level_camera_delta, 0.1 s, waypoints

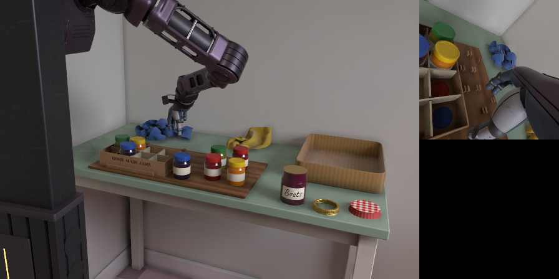R -105 381 1288, 1 100 1, -40 -1 92, 64, tips 13 1 105, 20 78 106, 5 78 105, -8 34 55, -18 33 50. Base. Camera 1315, 1 30 95, 100 -3 0

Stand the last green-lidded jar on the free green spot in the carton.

R538499494499501501499t500500500i500500500m500500500r500500500l500500499 B500500500
